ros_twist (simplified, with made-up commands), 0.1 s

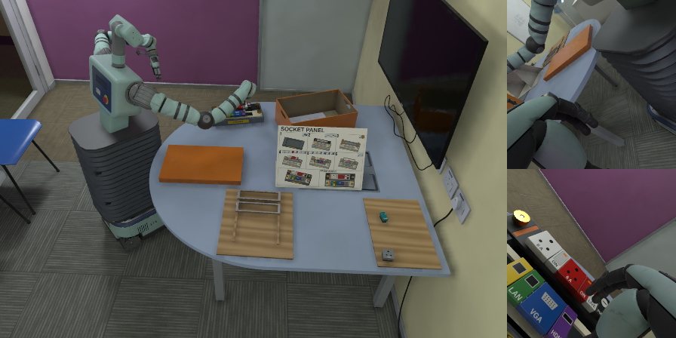R 622 -330 101, 2 -1 -100, 49 87 0, 57, tips 13 4 105, 20 74 106, 7 73 106. L 377 221 130, 0 0 -100, 17 99 0, 54, tips 13 -6 104, 20 -72 106, 5 -73 105. Base. Camera -565 -1855 1419, 47 56 -68, 78 -63 2

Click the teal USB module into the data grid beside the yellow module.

right_twist: {linear: {x: 0.004, y: 0.004, z: 0.005}, angular: {x: 0.00, y: 0.00, z: 0.00}}
right_gripper: {position: 0.056}
right_thumb: {thumb_x: 0.002, thumb_y: 0.011, thumb_z: 0.000}
right_index: {index_x: 0.000, index_y: -0.014, index_z: 0.001}
right_middle: {middle_x: 0.000, middle_y: -0.005, middle_z: -0.009}
left_twist: {linear: {x: 0.000, y: 0.000, z: 0.000}, angular: {x: 0.00, y: 0.00, z: 0.00}}
left_gripper: {position: 0.053}
left_thumb: {thumb_x: 0.000, thumb_y: 0.000, thumb_z: 0.000}
left_index: {index_x: 0.000, index_y: 0.000, index_z: 0.000}
left_middle: {middle_x: 0.000, middle_y: 0.000, middle_z: 0.000}
cmd_vel: {linear: {x: 0.000, y: 0.000}, angular: {z: 0.00}}
